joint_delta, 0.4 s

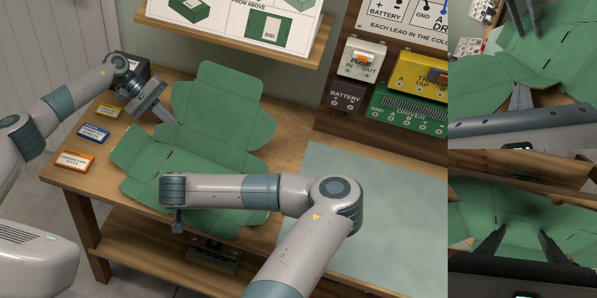R joints 90 21 -107 120 -135 84 -75, 613 -39 783, 60 0 -80, -2 100 -1, 85. L joints 72 21 -66 41 -56 81 -140, 767 74 809, -12 -84 -53, -54 50 -68, 0. Torso joints 576. Base. Camera -79 -297 1869, 61 18 -78, 34 -94 5

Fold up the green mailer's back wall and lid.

R490521487510485446456499 L457536521537548513428500 B500500500
